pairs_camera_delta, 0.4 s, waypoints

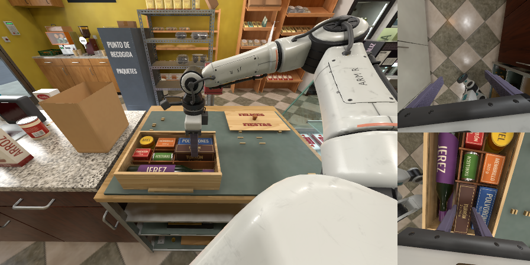R -15 63 517, 0 79 62, 1 -62 79, 44. L -451 467 19, 0 79 62, -18 -61 77, 128. Base. Head -40 38. Camera 473, 0 -79 -62

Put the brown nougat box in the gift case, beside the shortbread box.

R: position x=+0 y=+16 z=+12 rotation rx=+0.0 ry=+0.4 rz=+0.4 grip=+15 | L: position x=+0 y=+1 z=-1 | base forward=+0 left=+0 turn_left=+0.0 | head pan=+0.5 tilt=-0.1
